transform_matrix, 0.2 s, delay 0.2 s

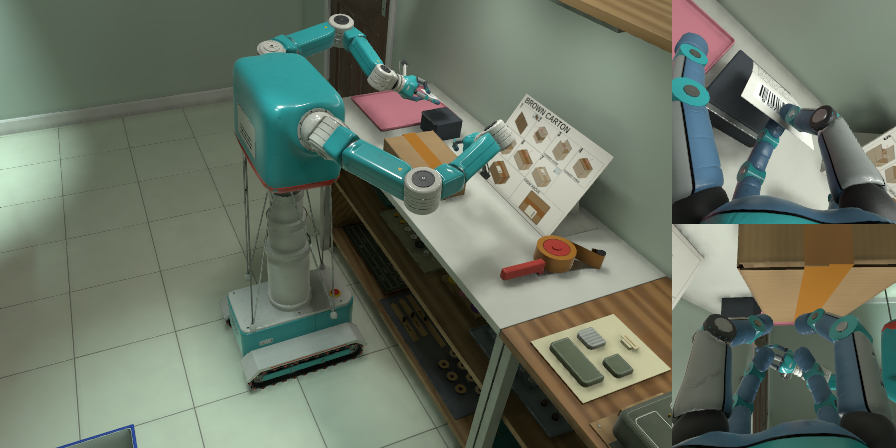R 466 -326 184, 7 74 -67, -66 54 52, 29, tips 0 -21 123, 21 0 123, 0 21 123, -21 0 123. L 576 85 178, 91 -2 -42, 42 -1 91, 0, tips 0 4 123, 76 0 122, 0 -4 122, -76 0 121. Base. Camera -514 -1600 1112, 32 72 -61, 92 -39 2
right matrix: -0.747 -0.661 0.066 0.466 -0.410 0.537 0.737 -0.326 -0.523 0.523 -0.673 0.184; gripper: 0.029; thumb: 0.000 -0.021 0.123; index: 0.021 0.000 0.123; middle: 0.000 0.021 0.123; ring: -0.021 0.000 0.123
left matrix: 0.022 0.422 0.906 0.576 1.000 -0.013 -0.018 0.085 0.004 0.907 -0.422 0.178; gripper: 0.000; thumb: 0.000 0.004 0.123; index: 0.076 0.000 0.122; middle: 0.000 -0.004 0.122; ring: -0.076 0.000 0.121
base: 0.000 0.000 0.000

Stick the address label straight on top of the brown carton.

right matrix: -0.747 -0.662 0.066 0.466 -0.410 0.537 0.737 -0.326 -0.523 0.523 -0.673 0.184; gripper: 0.030; middle: 0.000 0.022 0.123; ring: -0.022 0.000 0.124
left matrix: 0.243 0.414 0.877 0.565 0.970 -0.109 -0.217 0.066 0.006 0.904 -0.428 0.189; thumb: 0.000 -0.008 0.114; middle: 0.000 0.013 0.111
